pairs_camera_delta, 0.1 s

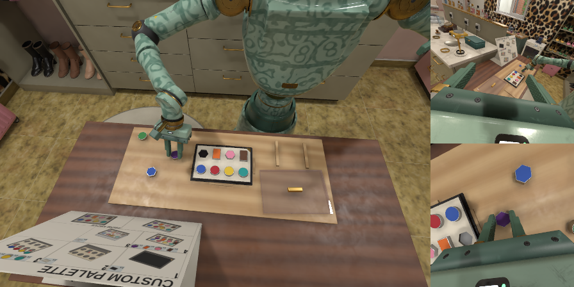R -143 36 740, -8 79 61, -97 -20 14, 30. L 467 -155 412, -85 52 -4, -48 -74 47, 110. Base. Camera 1484, -2 -50 -86

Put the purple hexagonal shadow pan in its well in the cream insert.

R: position x=+0 y=-3 z=-5 rotation rx=+0.0 ry=+0.4 rz=+0.6 grip=-10 | base forward=+0 left=+0 turn_left=+0.0
